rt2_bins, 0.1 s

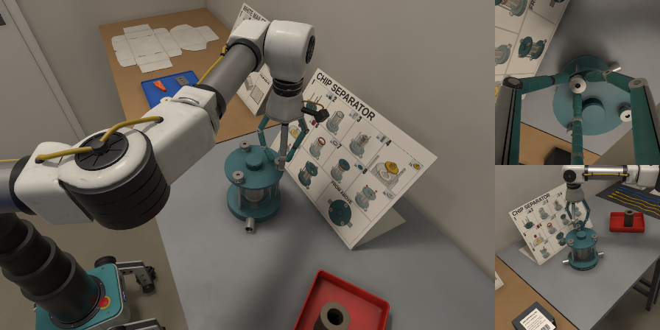R 707 -210 174, 0 0 -100, -100 -4 0, 31, tips 0 -21 200, 19 10 200, -19 11 199. Base. Camera 421 -658 705, 28 64 -72, 91 -41 -1

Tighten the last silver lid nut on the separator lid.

0 128 128 128 128 128 128 236 128 134 125 122 124 125 136 124 125 128 128 128
